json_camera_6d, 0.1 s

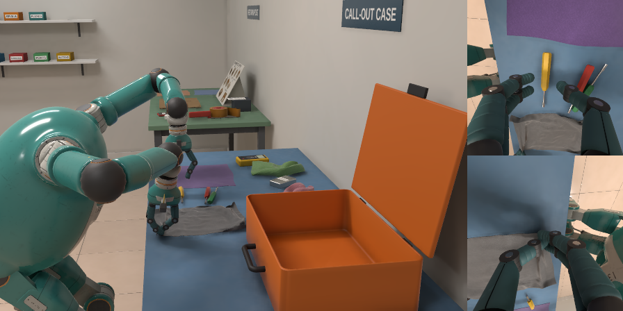R -207 208 1462, -16 89 43, -98 -9 -17, 0, tips 0 -3 145, 12 -4 144, -12 5 147. L -185 67 1779, 1 96 27, 99 -5 14, 35, tips 0 27 145, 12 -25 147, -12 -26 147. Base. Camera 1419, -1 -96 -27
{"right": {"position": [-0.207, 0.208, 1.462], "rotation": [0.115, 0.453, -0.884, -0.981, -0.090, -0.173], "gripper": 0.000, "thumb": [0.000, -0.003, 0.145], "index": [0.012, -0.004, 0.144], "middle": [-0.012, 0.005, 0.147]}, "left": {"position": [-0.185, 0.067, 1.779], "rotation": [-0.150, -0.262, 0.953, 0.989, -0.054, 0.141], "gripper": 0.035, "thumb": [0.000, 0.027, 0.145], "index": [0.012, -0.025, 0.147], "middle": [-0.012, -0.026, 0.147]}, "base": [0.000, 0.000, 0.000]}

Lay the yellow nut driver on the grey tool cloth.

{"right": {"position": [-0.207, 0.208, 1.463], "rotation": [0.115, 0.453, -0.884, -0.981, -0.090, -0.174], "gripper": 0.000, "thumb": [0.000, 0.021, 0.130], "index": [0.012, -0.017, 0.136], "middle": [-0.012, -0.018, 0.135]}, "left": {"position": [-0.185, 0.073, 1.781], "rotation": [-0.151, -0.264, 0.953, 0.988, -0.053, 0.142], "gripper": 0.035, "thumb": [0.000, 0.027, 0.145], "index": [0.012, -0.025, 0.147], "middle": [-0.012, -0.026, 0.147]}, "base": [0.000, 0.000, 0.000]}
